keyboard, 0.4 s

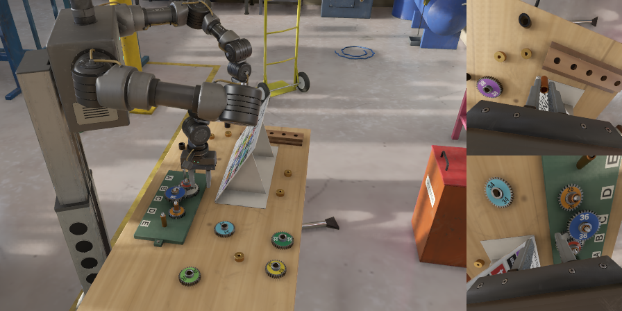R -131 882 1128, 0 100 0, -100 0 10, 43. L 9 869 1563, 1 100 0, 99 -1 -10, 15. Base. Camera 988, -1 56 83, 100 2 0

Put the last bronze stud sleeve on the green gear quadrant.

R> d61 f2 s77 L> a57 r13 s79 x15
